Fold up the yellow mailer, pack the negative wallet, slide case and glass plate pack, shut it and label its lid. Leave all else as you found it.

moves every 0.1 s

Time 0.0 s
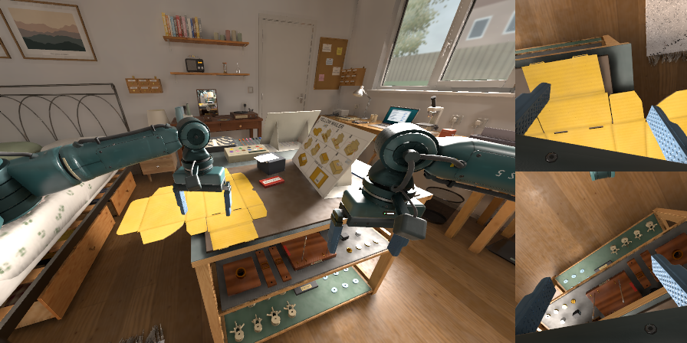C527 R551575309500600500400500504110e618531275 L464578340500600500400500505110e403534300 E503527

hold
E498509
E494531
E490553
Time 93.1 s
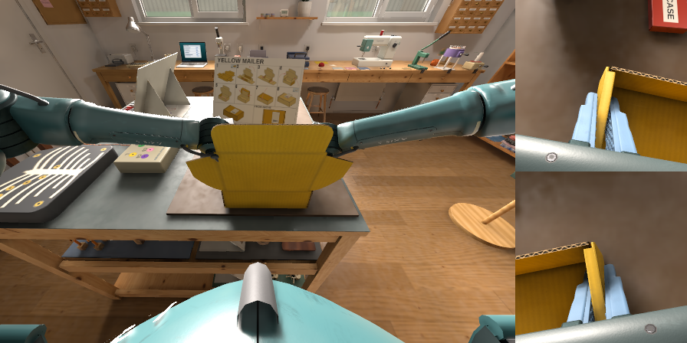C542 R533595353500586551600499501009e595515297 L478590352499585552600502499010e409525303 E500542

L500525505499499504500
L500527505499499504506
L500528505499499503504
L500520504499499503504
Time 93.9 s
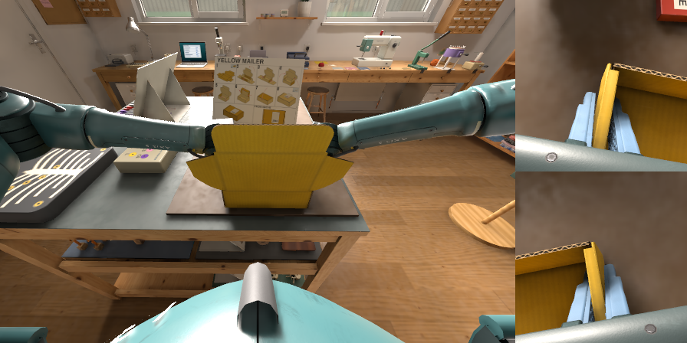C542 R533595353500586551600499501009e595515297 L478595353497587549600504498015e411528304 E500542

L501508505504498499500
L500505505504498498500
L500503504503498498500
L499503504
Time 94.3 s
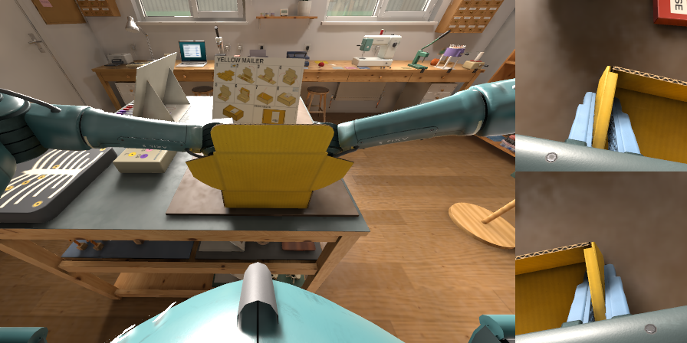C542 R533595353500586551600499501009e595515297 L478595353500587550600501499015e410528303 E500542

L499504503503499500500
hold
hold
R500500500500500500500 L500500500500500500500
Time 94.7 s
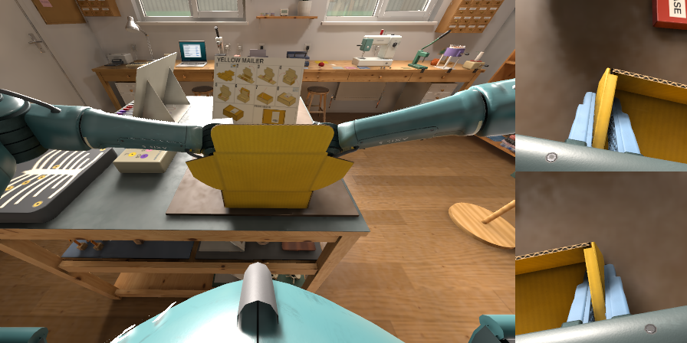C542 R533595353500586551600499501009e595515297 L478594353500586551600501500015e410528303 E500542

hold
L500501501
hold
hold
R500500501500500500515 L500501500500500500509
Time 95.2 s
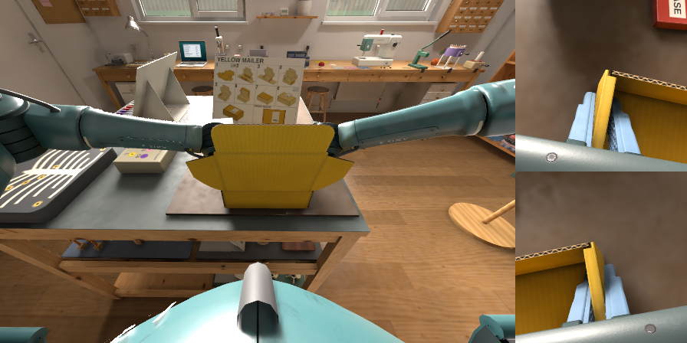C542 R533595353500586551600499501009e595515296 L478594353500586551600500499015e410528303 E500542

hold
R500501500
hold
hold
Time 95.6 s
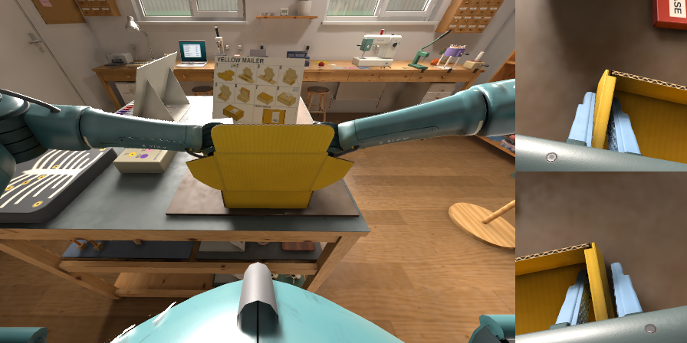C542 R533595353500586551600499501024e595515296 L478594353500586550600500499015e410528303 E500542

hold
hold
hold
R500500500
R499499500501498500500 L500499500501500500500
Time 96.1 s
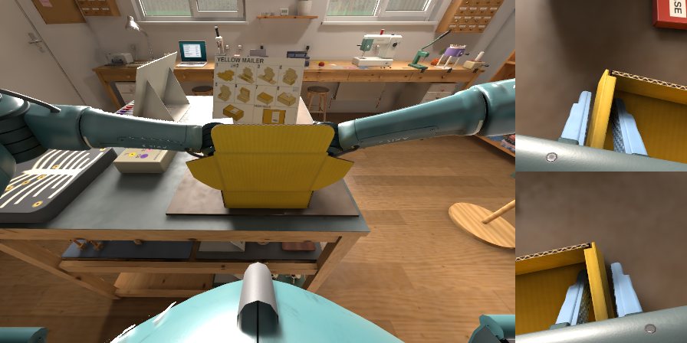C542 R533595353500586551600499502024e595515296 L478594353500586550600500499024e410528303 E500542

R498494500 L499494501502500501500
R499484500501499500500 L499483501
R500474500 L500473500
R500467500 L500467500
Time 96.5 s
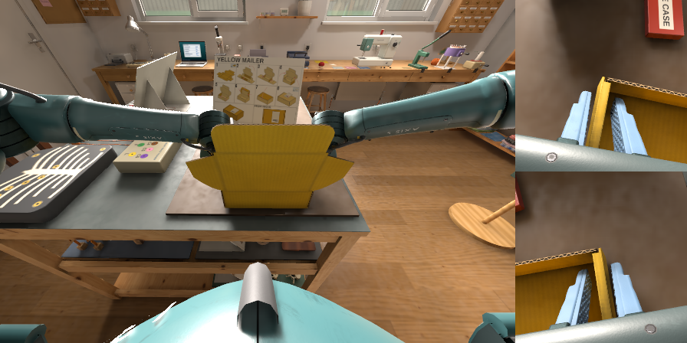C542 R533586353499586552600499503024e596512294 L478586353499585552600501499024e409525302 E500542

R504466502500500500509e505484489 L496466502500499500509
R518470509499500500500e513489485 L483470508499499500500
R533474512498500500500e520496482 L469475511498500500500
R544476509496500500500e526500478 L459478508496500500500
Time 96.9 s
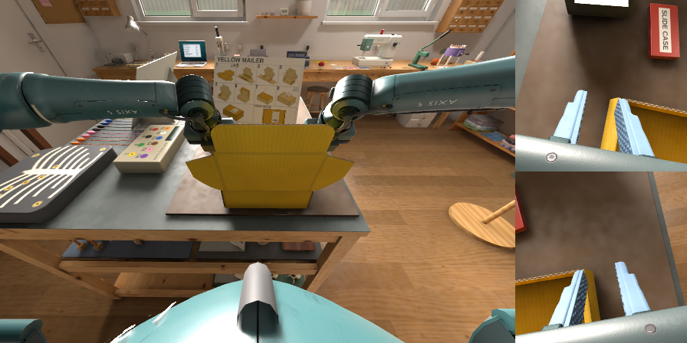C542 R543573356499587550600499503033e602508288 L469573356499587550600501500033e403520298 E500542

R549477502494501500500e528502475 L454478501495500499500
R553480491494501500500e531506470 L451480492495500500500
R555484480494501500500e533509464 L448484483495500500500
R554488470493501500500e533512460 L448486476494500500500
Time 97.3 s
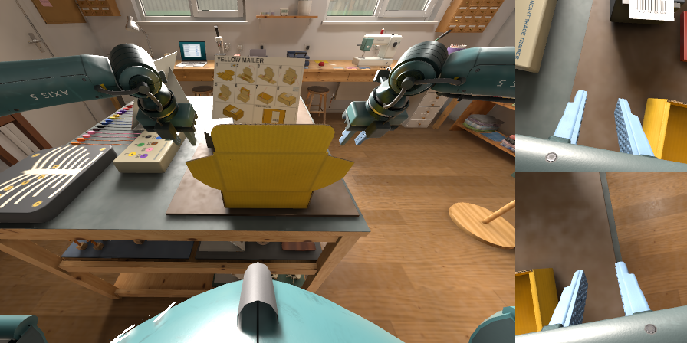C542 R566565351499591542600500502033e616510274 L447565352500590543600500500033e389519286 E500542

R551491461493501500500e531515457 L447489469494500500500
R544496452493501499500e529522456 L452494462494500500500
R538500445493501499500e527530454 L455498455493500500500
R534503442493501500500e522536454 L458501451493500500500
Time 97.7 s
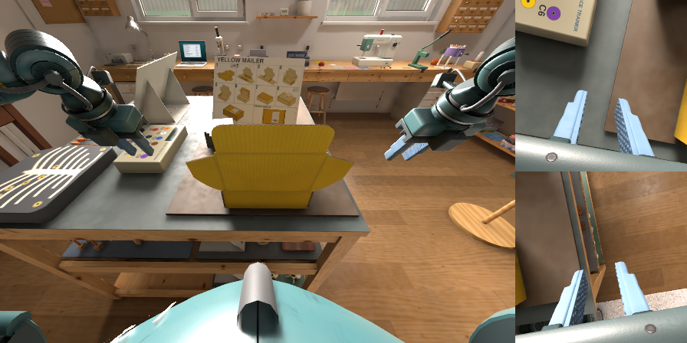C542 R585563330499594533600500501033e629521254 L426563334501594535600500499033e374524266 E500542

R532504442493501500500 L461502450493499500500
R531504443 L461503449494499501500
R530503445498501499500 L462503451495500501500
R528503447 L464502452
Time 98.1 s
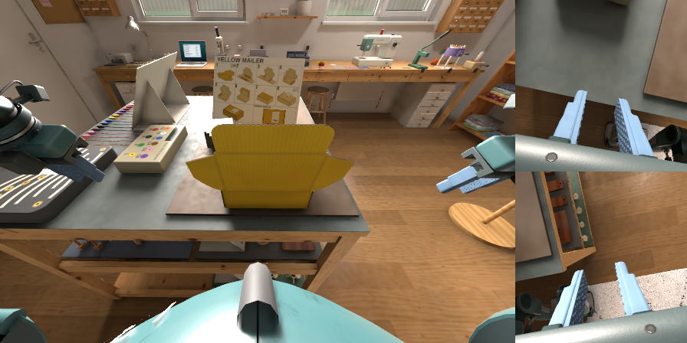C542 R598564305499596529600501501033e634543234 L409564312501596529600500499033e366534244 E500542

R526503451e493542461 L465502454
R525503454e490529460 L466502455
R522502461498501499500e490518465 L468502458
R512501479e495507479 L471502462
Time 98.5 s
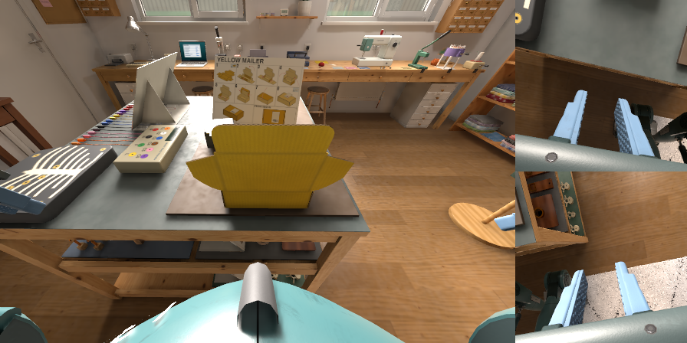C542 R608565288499596528600501501033e631558217 L395564294501596529600500499033e366548222 E500542

R504501494 L476502469e510516467
L486502483
hold
R500500501 L499500500
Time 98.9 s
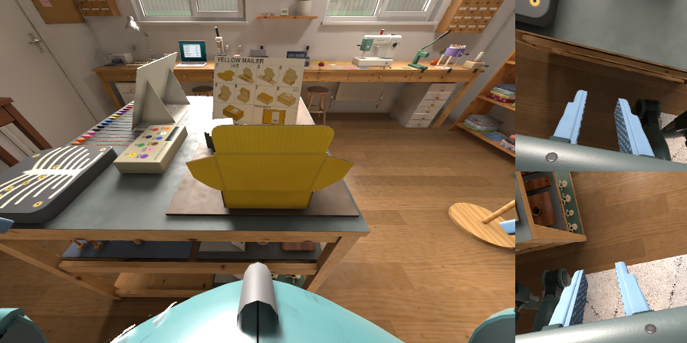C542 R608565287500596527600500500033e630558215 L390565287500596528600500499033e369553212 E500542

hold
L500500500
hold
R500499499
L500499500
R501499499
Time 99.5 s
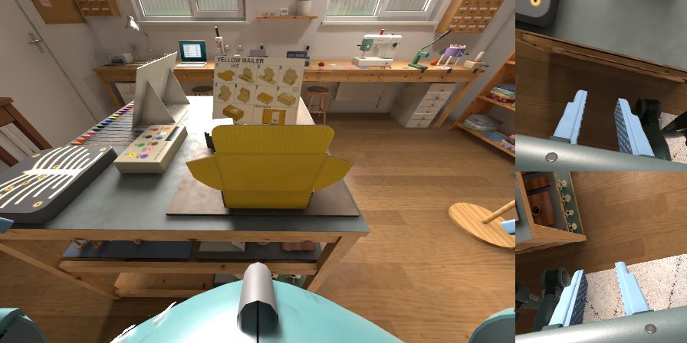C542 R608565287500596527600500500033e630558216 L390565287500596528600500499033e369553213 E500542

hold
R500500500
hold
B500499500
B500498500
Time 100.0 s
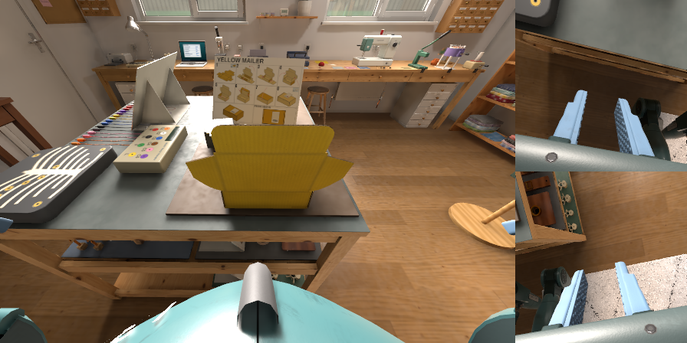C542 R608565287500596527600500500033e630558215 L390565287500596528600500499033e369553213 E500542

B500496500
B499493500
B499491500
B499489499
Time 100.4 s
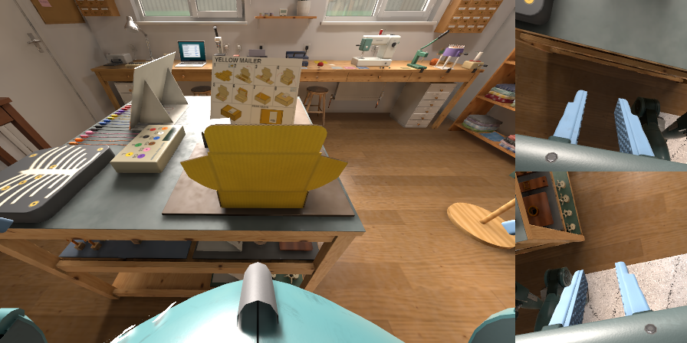C542 R608565287500596527600500500033e630558216 L390565287500596528600500499033e368553213 E500542

B499487499
B499485500
B499484500
B499482499
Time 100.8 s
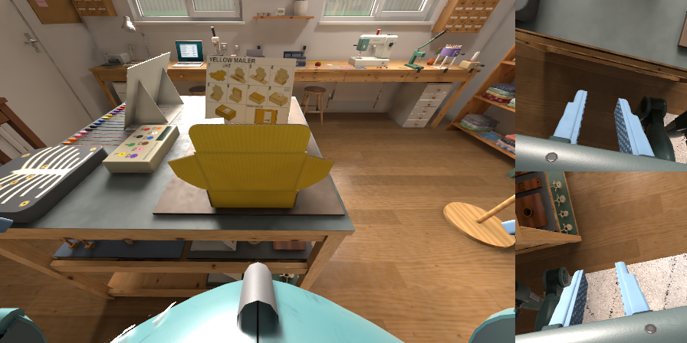C542 R608565287500596527600500500033e629558216 L390565287500596528600500499033e368553213 E500542

B499479499
B498477500
B498476500
B498475499
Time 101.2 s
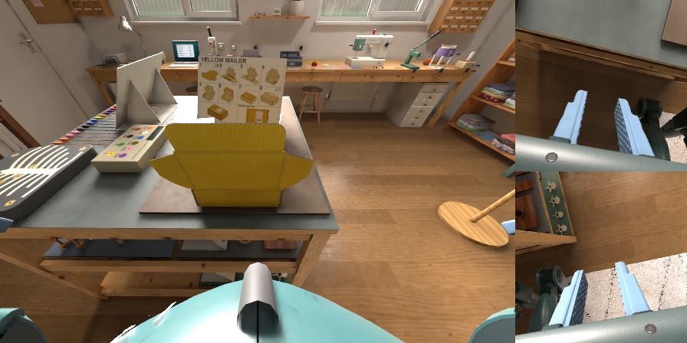C542 R608565287500596527600500500033e629558216 L390565287500596528600500499033e367553213 E500542

B498473499
B498471499
B498469499
B498468499
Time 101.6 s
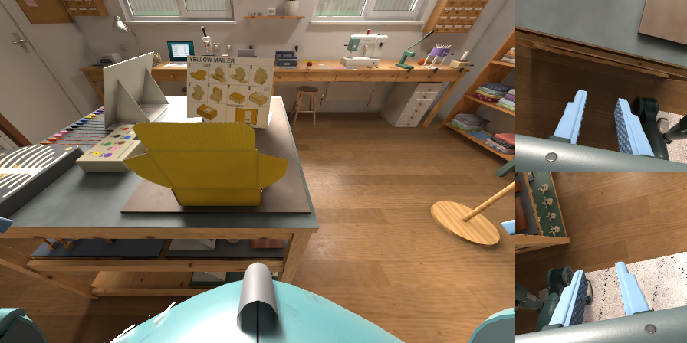C542 R608565287500596527600500500033e628558216 L390565287500596528600500499033e367553213 E500542

B498468499
B498467499
B497465500
B497464500
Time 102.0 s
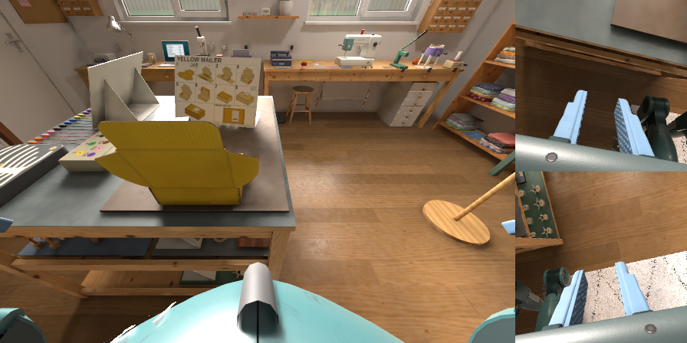C542 R608565287500596527600500500033e628558216 L390565287500596528600500499033e367553213 E500542

B497463499
B498462498
B498461499
B497461499
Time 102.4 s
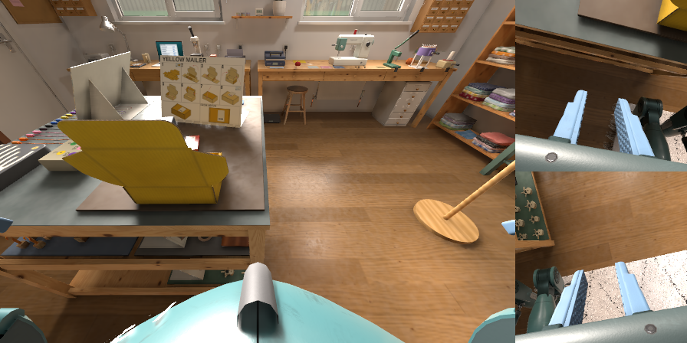C542 R608565287500596527600500500033e628558216 L390565287500596528600500499033e366553213 E500542

B497461499
B497461499
B497460499
B497460499
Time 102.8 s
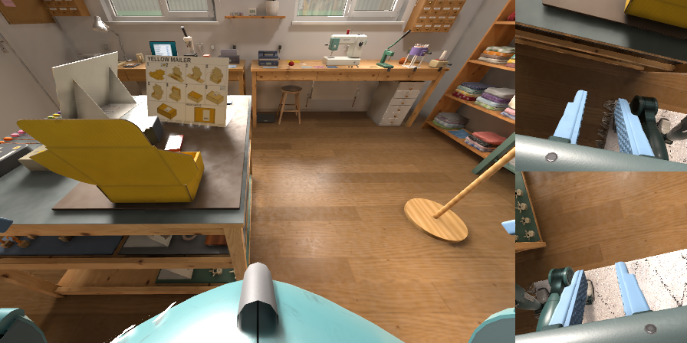C542 R608565287500596527600500500033e628558216 L390565287500596528600500499033e366553213 E500542

B497459499
B497460499
B497460499
B497461499
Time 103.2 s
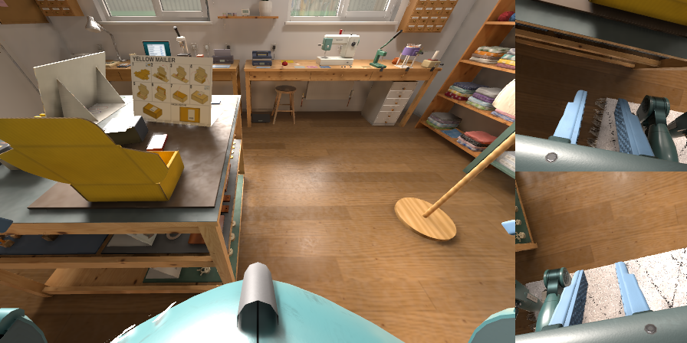C542 R608565287500596527600500500033e628558216 L390565287500596528600500499033e367553213 E500542

B497461499
B497461499
B498462499
B498463499
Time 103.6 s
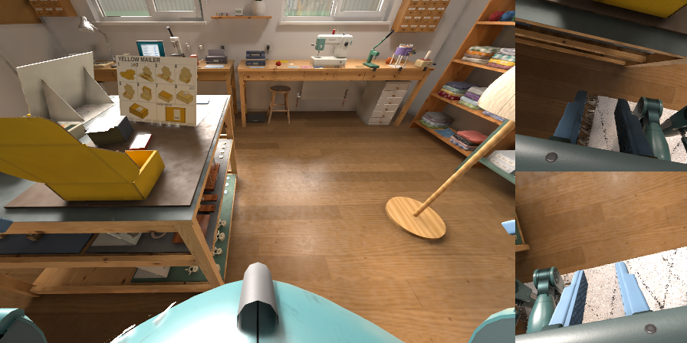C542 R608565287500596527600500500033e628558216 L390565287500596528600500499033e367553213 E500542

B497464499
B497465499
B498466499
B498467499
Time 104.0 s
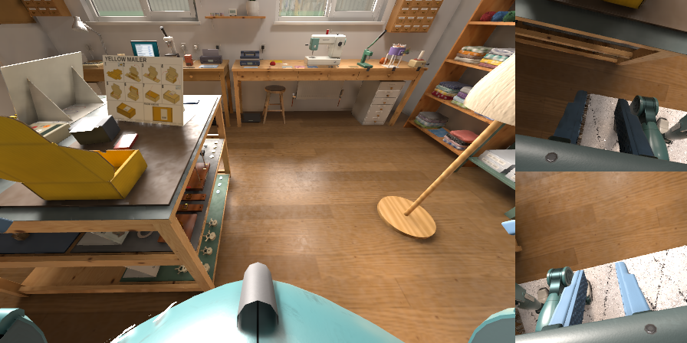C542 R608565287500596527600500500033e628558216 L390565287500596528600500499033e367553213 E500542

B498468499
B498469499
B498471500
B498472500
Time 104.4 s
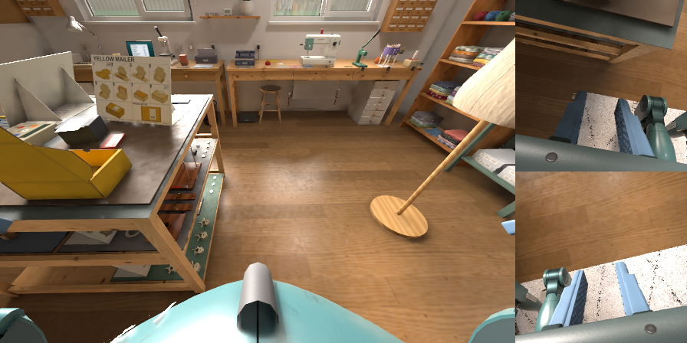C542 R608565287500596527600500500033e629558215 L390565287500596528600500499033e367553213 E500542

B498474499
B498476499
B498478499
B498479500
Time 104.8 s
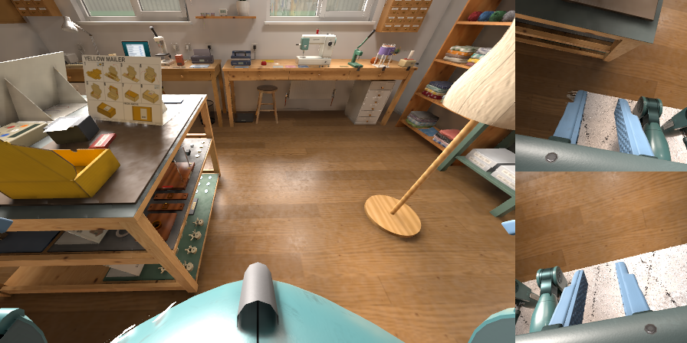C542 R608565287500596527600500500033e629558216 L390565287500596528600500499033e368553213 E500542

B499480500
B499482500
B499485499
B499487499
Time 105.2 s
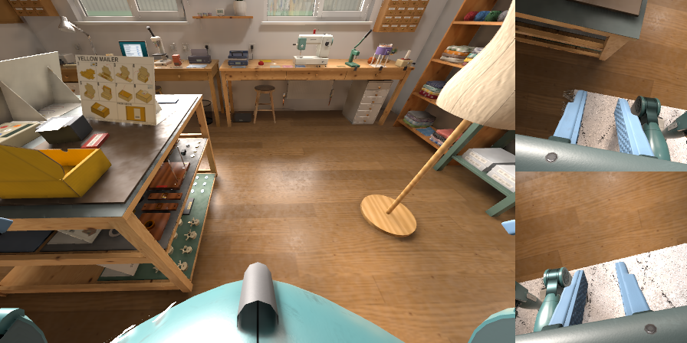C542 R608565287500596527600500500033e629558216 L390565287500596528600500499033e368553213 E500542

B499489500
B499491500
B500493500
B500495500
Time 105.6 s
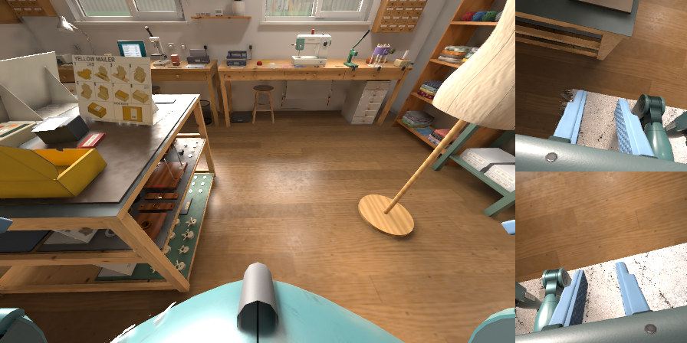C542 R608565287500596527600500500033e630558215 L390565287500596528600500499033e368553213 E500542

B500497500
hold
B505498500
B512496499
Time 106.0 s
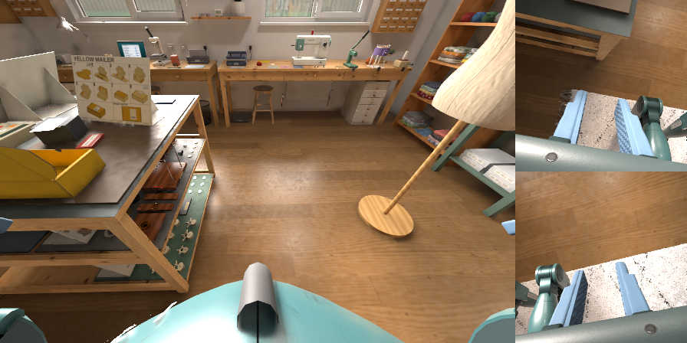C542 R608565287500596528600500500033e630558215 L390565287500596528600500499033e369553212 E500542

B520494499
B527492499
B534489499
B540487498
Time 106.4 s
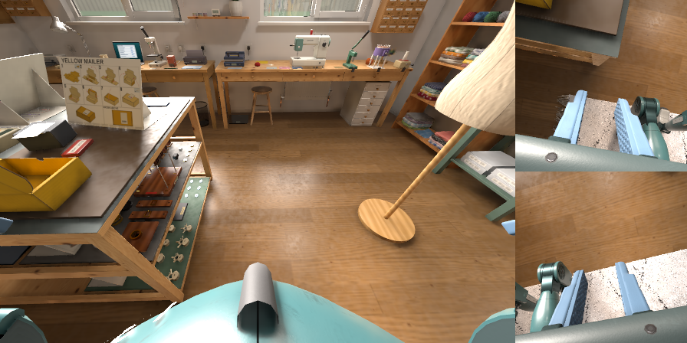C542 R608565287500596527600500500033e630558213 L390565287500596528600500499033e368553210 E500542

B546485498
B551483498
B555482498
B559481497
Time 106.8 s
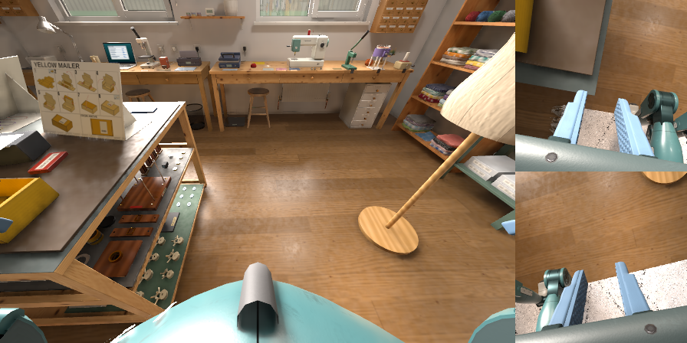C542 R608565287500596527600500500033e629558212 L390565287500596528600500499033e368553209 E500542

B563480497
B565479498
B566479498
B567479497
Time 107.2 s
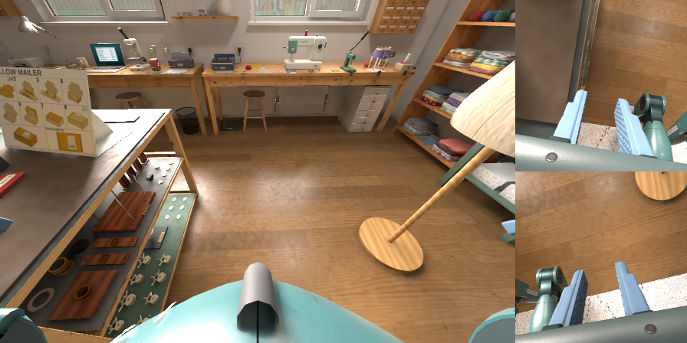C542 R608565287500596527600500500033e629558212 L390565287500596528600500499033e368553209 E500542

B567479497
B565479497
B563480497
B560481498
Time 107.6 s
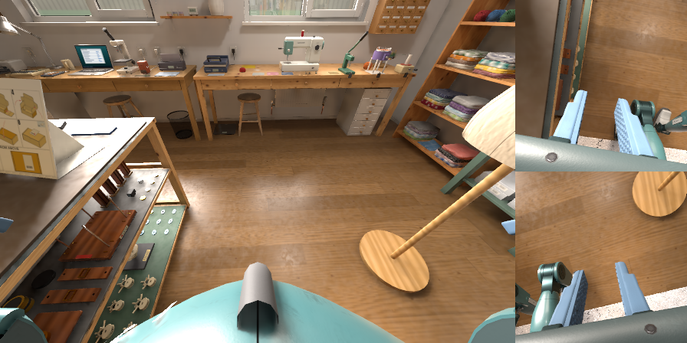C542 R608565287500596527600500500033e629558212 L390565287500596528600500499033e368553209 E500542

B558481498
B554482498
B548485498
B542487498
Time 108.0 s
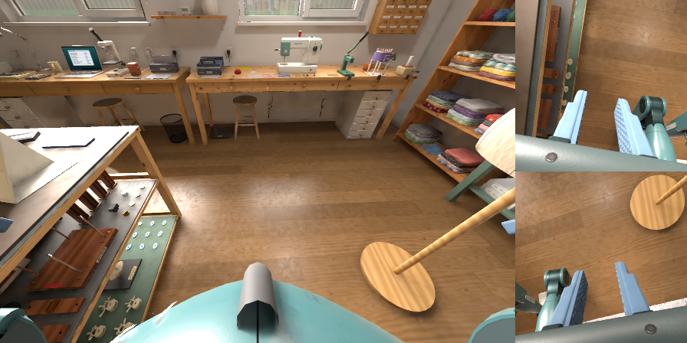C542 R608565287500596527600500500033e629558213 L390565287500596528600500499033e368553210 E500542

B537488498
B530490499
L500500500 B523493499
B515495499
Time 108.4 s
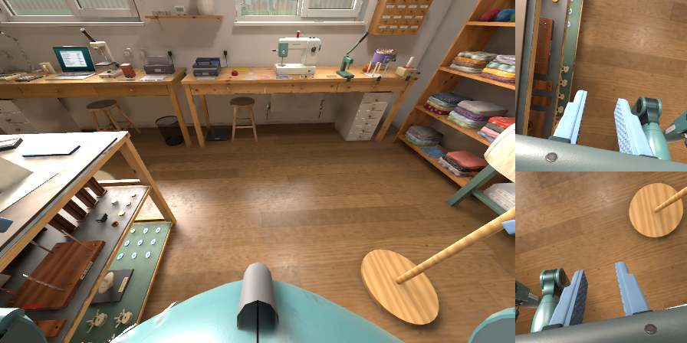C542 R608565287500596527600500500033e630558215 L390565287500596528600500499033e368553212 E500542

B508497500
B504499502
B506499506
B512496511
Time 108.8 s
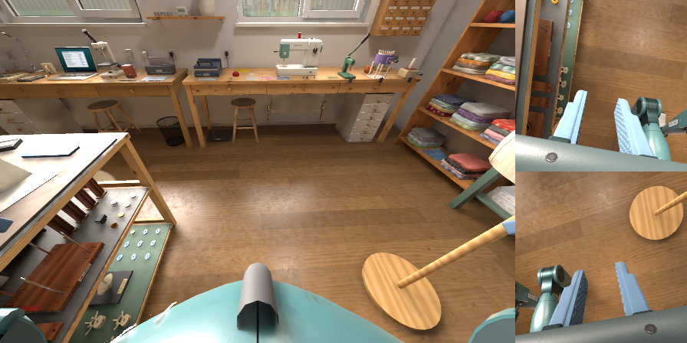C542 R608565287500596527600500500033e630558214 L390565287500596528600500499033e369553213 E500542

B519494518
B525492525
B531490531
B537489536
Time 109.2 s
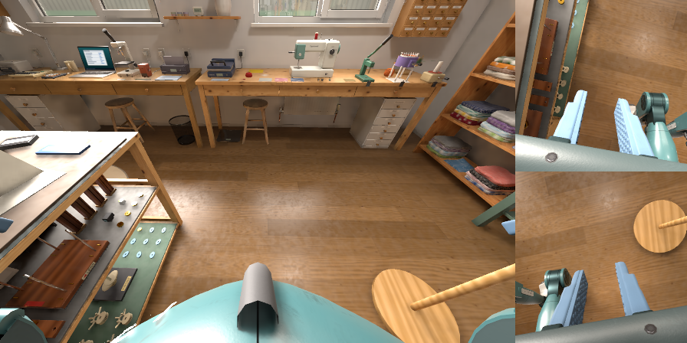C542 R608565287500596527600500500033e629558212 L390565287500596528600500499033e368553213 E500542

B543487541
B548486546
B552485550
B556484554
